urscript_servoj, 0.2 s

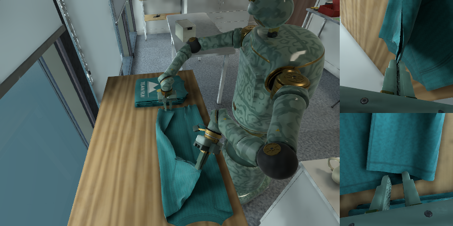R joints 86 20 -105 75 -119 82 -63, 526 -104 820, -1 1 -100, 99 14 -1, 20. L joints 96 68 -118 140 80 -130 63, 379 385 937, 40 58 -71, -74 -25 -62, 2. Torso joints 324. Base. Camera 456 806 1617, 5 -74 -68, -100 -3 -4
servoj([1.4942, 0.3408, -1.8272, 1.3152, -2.0846, 1.4272, -1.1062]) # right
rq_move(208) # right
servoj([1.6694, 1.1846, -2.0651, 2.4509, 1.3983, -2.2688, 1.0910]) # left
rq_move(250) # left
set_torso([0.324])
set_base([0.000, 0.000, 0.0000])

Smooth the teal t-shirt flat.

servoj([1.6119, 1.1940, -2.0931, 2.4745, 1.3064, -2.2622, 1.1723]) # left
rq_move(252) # left
set_base([0.000, 0.000, -0.0002])
